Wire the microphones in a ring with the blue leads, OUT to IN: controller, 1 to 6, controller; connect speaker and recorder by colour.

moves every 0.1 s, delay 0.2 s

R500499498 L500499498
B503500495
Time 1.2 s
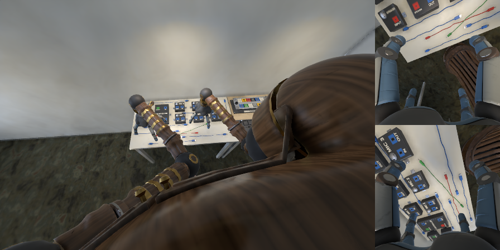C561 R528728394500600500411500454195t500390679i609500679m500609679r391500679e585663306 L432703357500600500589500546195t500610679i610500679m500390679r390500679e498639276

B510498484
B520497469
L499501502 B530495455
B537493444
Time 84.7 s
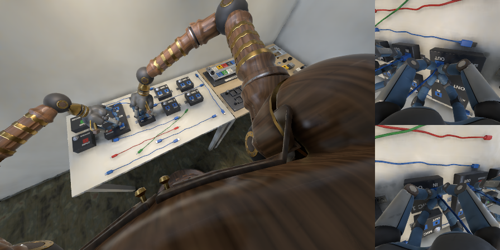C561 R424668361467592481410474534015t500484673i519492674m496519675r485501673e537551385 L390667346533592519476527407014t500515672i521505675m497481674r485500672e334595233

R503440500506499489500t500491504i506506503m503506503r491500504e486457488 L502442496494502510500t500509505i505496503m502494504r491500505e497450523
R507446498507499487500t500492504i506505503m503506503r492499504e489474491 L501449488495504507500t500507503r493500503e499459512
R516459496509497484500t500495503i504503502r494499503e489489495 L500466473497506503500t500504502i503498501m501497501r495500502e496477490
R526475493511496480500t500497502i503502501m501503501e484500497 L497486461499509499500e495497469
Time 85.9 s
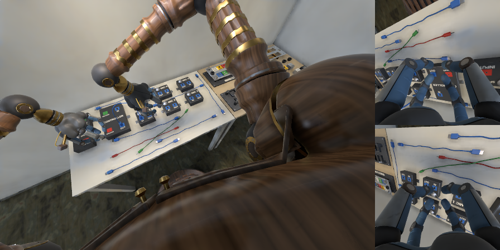C561 R455643358541588523410536523035t500473679i527500678m500527679r473500679e515533377 L383653319533594507449524417035t500528679i527500679m500473679r473499678e331583215

R520546501507498485500e464540490
R516534500505498489500e473532491
R510520500503498493500
R505509500
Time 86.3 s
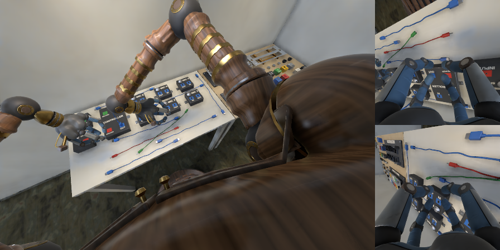C561 R464661359559574533419554525035t500473679i527500678m500527679r473500679e499548374 L382654319533594507449524417035t500528679i527500679m500473679r473499678e331584214

hold
hold
hold
R505504501
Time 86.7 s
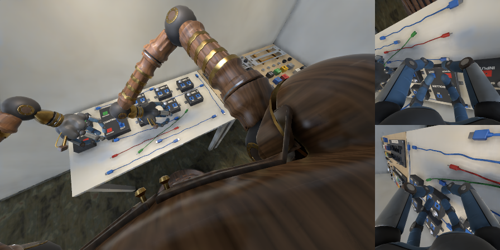C561 R466667359563569536423558525035t500473679i527500678m500527679r473500679e495554372 L382654319533594507449524417035t500528679i527500679m500473679r473499678e331584214

R509509504
R516516507
R520522509
R521524509500501500500e509515505
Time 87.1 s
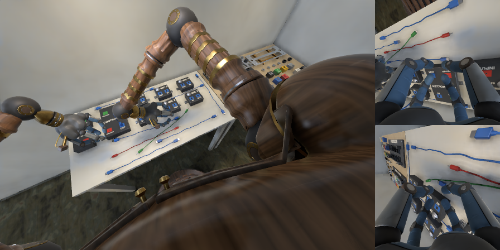C561 R468669360563569535423558525035t500473679i527500678m500527679r473500679e496555373 L382654319533594507449524417035t500528679i527500679m500473679r473499678e331584214

R520522509e509512505 Le500502502
R515518506e507511504
R510512504t500503500i498500500m500498500r502500500e504508502
R506507502t500509500i492500500m500492500r508500500e502505501
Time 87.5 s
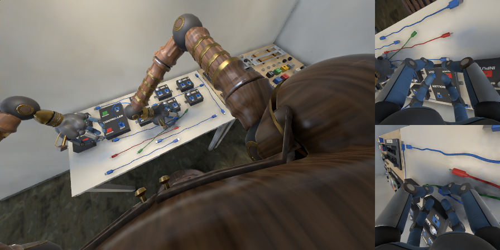C561 R477680364564569535423558526035t500473679i527500678m500527679r473500679e500560375 L382654319533594507449524417035t500528679i527500679m500473679r473499678e331584214

R503504501t500511500i489500500m500489500r511500500
Rt500503498i496500498m501497499r504500498
R502501500t500505497i491501496m501492496r509500496
R502501500t500505498i490502496m502491496r508500497
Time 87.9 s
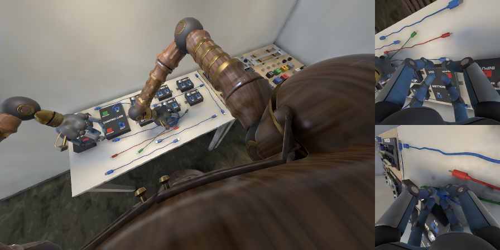C561 R479683366563569535423558526019t500482679i522498680m498521679r480500679e501563376 L382654319533594507449524417035t500528679i527500679m500473679r473499678e331584214

R501501499t500506499r507500498
R501501499i492503497
hold
R501497500
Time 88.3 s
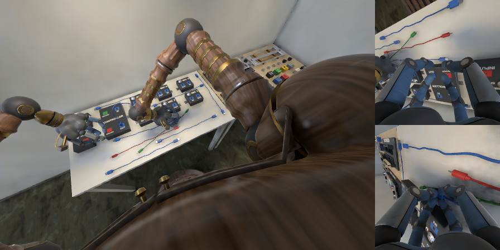C561 R479684366563569535423558526012t500486677i519496678m496518678r487500676e501563376 L382654319533594507449524417035t500528679i527500679m500473679r473499678e331584214

R501493499
R501485495500502501500
R500477489501505502500
R499469481502509502500e501482500
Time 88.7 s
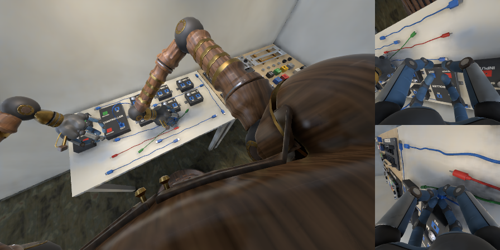C561 R479682365564569535423558526011t500487677i518496678m496518678r488500676e502562376 L382654319533594507449524417035t500528679i527500679m500473679r473499678e331584214

R498463475502513502500e500481499
R497461472502514501500e501480499
R497461471502515501500e500483498
R497460471503515500500e499480497
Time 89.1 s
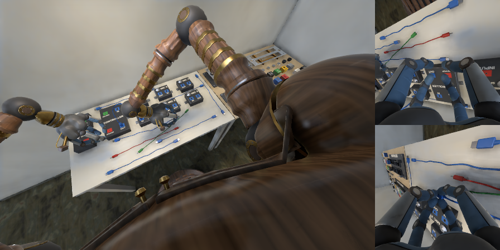C561 R478668356566570527426554539011t500487677i518496678m496518678r488500676e503555377 L382655319533594507449524417035t500528679i527500679m500473679r473499678e331584214

R500462471503515500500e499482497
R508468477503513499500e504484499
R519476485502510499500e513486503
R532487495500506499500e524489507
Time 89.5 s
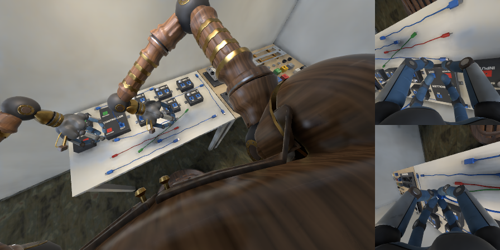C561 R477651343569570516435551556011t500487677i518496678m496518678r488500676e504545376 L382654319533594507449524417035t500528679i527500679m500473679r473499678e331584214

R543494503e531490509
R547498506e534492509
R545500506500501500500e535491508
R535501505500501502500
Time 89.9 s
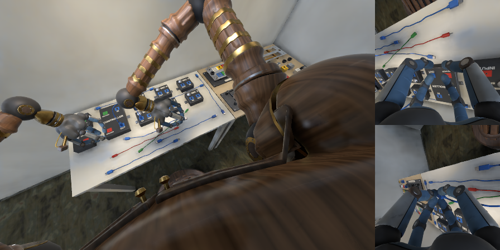C561 R492646342571570512439551561011t500487677i518496678m496518678r488500676e514539378 L382654319533594507449524417035t500528679i527500679m500473679r473499678e331584214

R523502503499500505500
R512507503498500511500 L503500500500500502500
R506512503496500518500 L508501502499500505500
R504516504495500524500 L519502505498500511500
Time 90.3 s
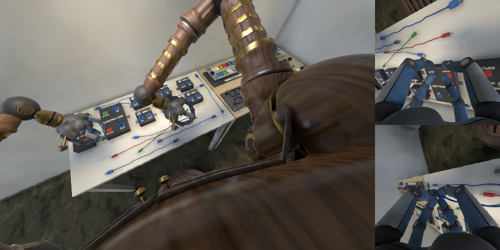C561 R504647344568572511438549561011t500487677i518496678m496518678r488500676e528535381 L382654319533594507449524417035t500528679i527500679m500473679r473499678e331584214

R505518504495500527500e573501500 L527504507497500517500
R505518504495499527500e575505495 L533507509495500521500
R503518504495499527500e574505490 L535508510495500523500e509488577
R502517503496500525500e570508486 L534507510496501522500e517494578
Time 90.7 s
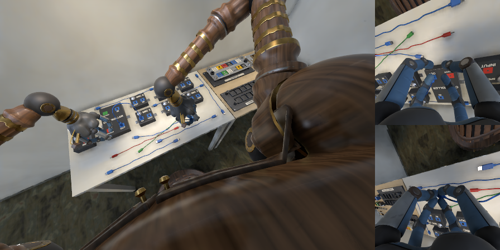C561 R505656346537593505423527558011t500487677i518496678m496518678r488500676e554535383 L390656321514599503446510416035t500528679i527500679m500473679r473499678e330579225

R501516502496500523500e569515484 L531507508496500520500
R501516502496499523500e570523479 L530507508496500520500
R502516502496499523500 L530508508496500520500
R502517502497500523500 L531508508496500520500
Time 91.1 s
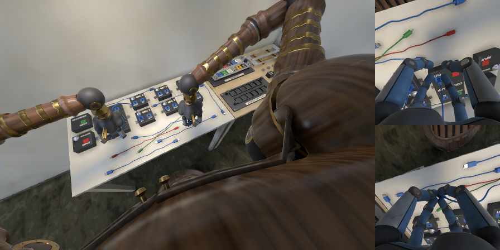C561 R504664347501600498418502557011t500487677i518496678m496518678r488500676e584539377 L402660325482598496446487417035t500528679i527500679m500473679r473499678e336574257

R501517502497500521500 L531508508496500519500
R500516501497500520500 L530509508496501519500
R500514501497500518500 L529509507496501519500
R500511501498500514500 L528509507496500519500e562511551
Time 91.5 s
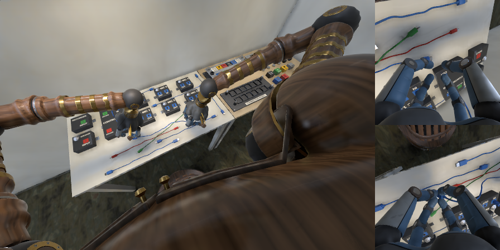C561 R503670348473596494420481556011t500487677i518496678m496518678r488500676e612551364 L413663329457590491452469418035t500528679i527500679m500473679r473499678e354574289

R499507500499500510500 L526509506497500518500e559510542
R499504499 L518506504498500512500e542505527
L508503501499500505500e523497514
L501500500500500502500
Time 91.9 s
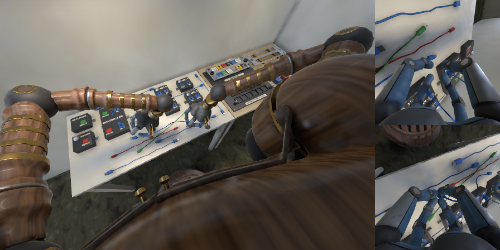C561 R502675349453587490425466557011t500487677i518496678m496518678r488500676e624560354 L425667332431571486465450421035t500528679i527500679m500473679r473499678e379578311

hold
hold
R500499499
hold
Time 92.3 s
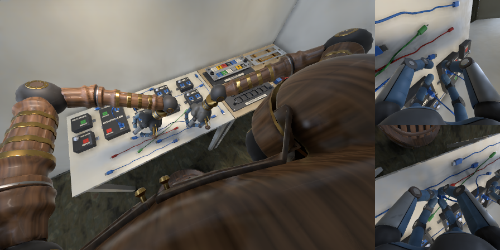C561 R502675349453587490425466557011t500487677i518496678m496518678r488500676e625561354 L427668333429569485467449421035t500528679i527500679m500473679r473499678e386578315

hold
L499500498
R498499498 L498500497
L498500498
hold
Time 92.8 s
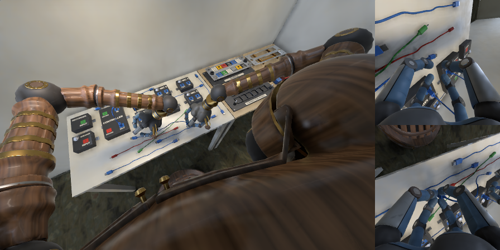C561 R502675349453587490425466557011t500487677i518496678m496518678r488500676e625561354 L427668333429569485467449421035t500528679i527500679m500473679r473499678e385578315

hold
hold
L496504497e500495501
L492509495e499492501
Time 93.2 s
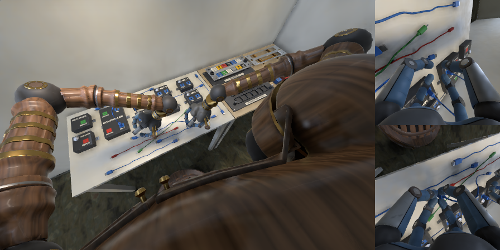C561 R502675348453588490425466557011t500487677i518496678m496518678r488500676e625561354 L426668333429569485467449421035t500528679i527500679m500473679r473499678e385578315

L486516494500501499500e499488501
L481522493e500483502
L480524492e496491499
L482521493e493502496
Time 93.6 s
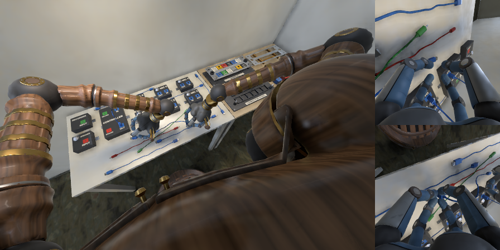C561 R502675348453587490425466557011t500487677i518496678m496518678r488500676e625561354 L422673331429569486466449421035t500528679i527500679m500473679r473499678e385574315

L487516494
L492510496t500498500i497500500m500502500r502501500
L496506498t500492500i492500500m500508500r507501500
Lt500489500i489500500m500511500r511500500
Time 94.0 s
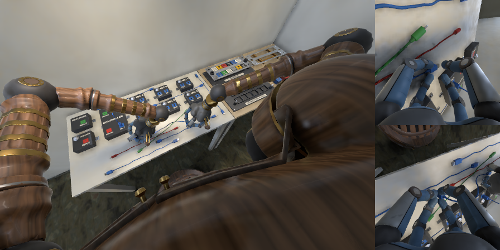C561 R502675349453588490425466557011t500487677i518496678m496518678r488500676e625561354 L415682329429569486466449421035t500528679i527500679m500473679r473500678e383573315

L499501499t500498499i496500498m500504499r504500499
L499501499t500499498i494499496m501505496r504500497
L500501499t500501498r502500497
L500501499i495498497
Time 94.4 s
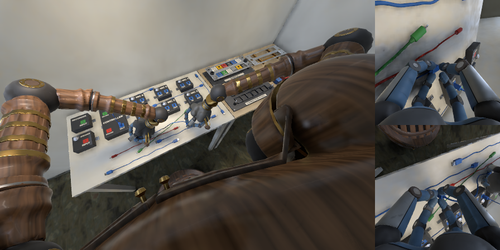C561 R502675349453587490425466557011t500487677i518496678m496518678r488500676e625561354 L414683329429569486466449421021t500519679i521502680m498479680r481500679e382574314

hold
hold
L500496499
L500493499
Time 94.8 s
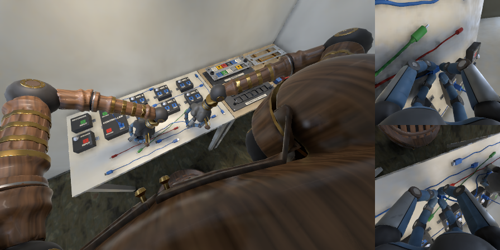C561 R502675349453588490425466557011t500487677i518496678m496518678r488500676e625561354 L414684329429569486466449421021t500520677i520502677m498479677r482500676e382575314

L500491498
L499491498
L499493499
hold
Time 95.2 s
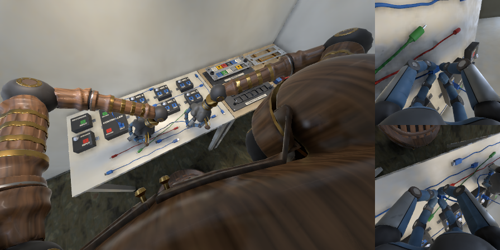C561 R502675348453587490425466557011t500487677i518496678m496518678r488500676e625561354 L414681329429569486465449421021t500520677i520502677m498479677r482500676e382574314

hold
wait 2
R499499499 L500498498501500499500
R496498500500501501500 L500496496505499497500
R493496500500502502500 L500492494509497495500
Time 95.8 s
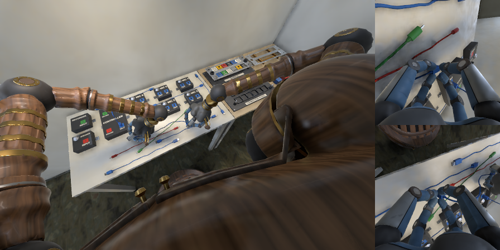C561 R502675349453587490425466557011t500487677i518496678m496518678r488500676e625561354 L414680329429569486466449421021t500520677i520502677m498479677r482500676e381573314

R487493501500504502500 L501487490515494490500e472486482
R482491502501506503500 L502482488521491486500
R479490503501507504500 L502480486524490483500
R478490504500508504500 L502480485525489481500
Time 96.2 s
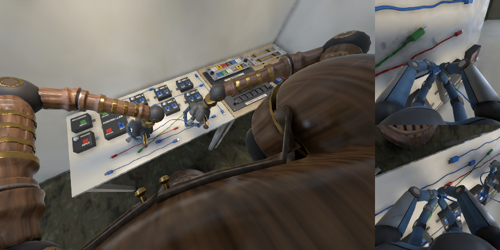C561 R499673349450586492428465560011t500487677i518496678m496518678r488500676e625563354 L415677327436577493466463413021t500520677i520502677m498479677r482500676e374568309

R478490504500508505500 L502481485524488479500e452495447
R477491504501508505500 L502484488522487478500
R475496504501507505500 L500491494521487478500
R471501504500507505500e488537503 L498499501520487477500
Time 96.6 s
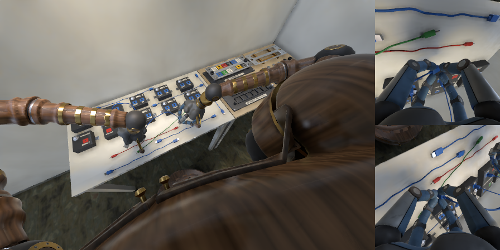C561 R490669351445584497436461567011t500487677i518496678m496518678r488500676e626574353 L417669323456589512475501403021t500520677i520502677m498479677r482500676e353564289

R468505505500508505500 L496507510519488476500
R465508505500507505500 L494513516519488474500e474541415
R464510504500507505500 L493515518518488473500e484545414
R465511504500507505500 L494515518516489473500e494548417
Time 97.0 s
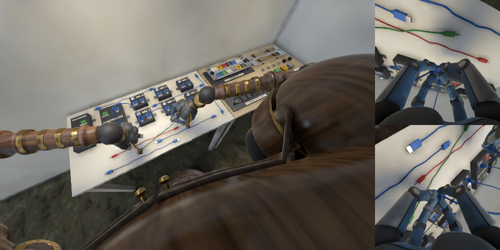C561 R477669355439579504449456574011t500487677i518496678m496518678r488500676e621591353 L418668324486591538505539408021t500520677i520502677m498479677r483500676e336574259

R467511504500507506500 L495515519514490474500e503548426
R470511504500506505500 L496516518513492477500e509543440
R476511503500504503500 L498515516509495483500e510533464
R482510503500502502500 L500513513505497490500e509524484
